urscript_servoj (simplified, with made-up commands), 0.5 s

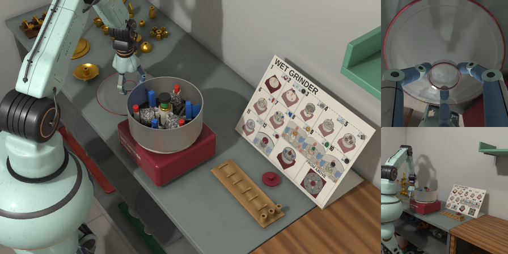R joints -31 46 101 -5 29 124, 425 267 75, 0 0 -100, 3 -100 0, 51, tips 0 -33 146, 28 17 146, -29 17 146. Torso joints 312. Base. Camera -258 -1009 1365, 41 55 -73, 80 -60 0
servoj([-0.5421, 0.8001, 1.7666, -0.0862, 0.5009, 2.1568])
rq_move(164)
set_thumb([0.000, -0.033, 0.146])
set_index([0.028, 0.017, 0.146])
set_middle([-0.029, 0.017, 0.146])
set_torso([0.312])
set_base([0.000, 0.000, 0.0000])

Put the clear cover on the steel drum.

servoj([-0.5529, 0.5526, 1.7886, -0.0682, 0.7254, 2.2725])
rq_move(190)
set_thumb([0.000, -0.007, 0.135])
set_index([-0.004, -0.002, 0.128])
set_middle([0.004, -0.002, 0.128])
